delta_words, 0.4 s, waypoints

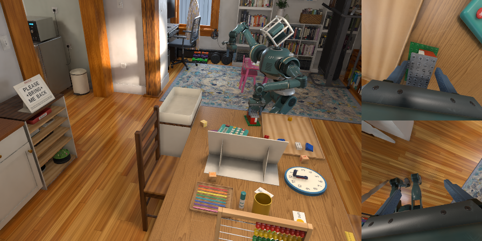R 480 714 2476, 0 100 0, -34 0 94, 110. L 574 944 1783, 1 100 0, -100 1 -1, 71. Base. Camera 1768, 1 49 87, 100 -1 0

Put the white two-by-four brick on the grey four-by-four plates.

R right 0 L right 130 up 19 near 77 ccw 1 close 25 B500500500
